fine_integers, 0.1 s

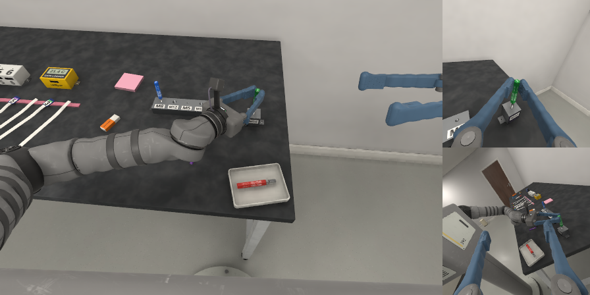R 387 -248 295, 9 98 -19, 92 -15 -35, 124. L 571 -75 120, 76 -63 -17, -64 -77 0, 11. Camera 91 2 565, 56 2 -83, 3 -100 0
38730,-24779,29487,-15814,-9870,-9257,12400,57079,-7519,12048,19851,-7192,16777,1097

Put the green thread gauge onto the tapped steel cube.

38743,-24780,29484,-15815,-9869,-9256,12400,57148,-7436,11954,19314,-7867,16322,0
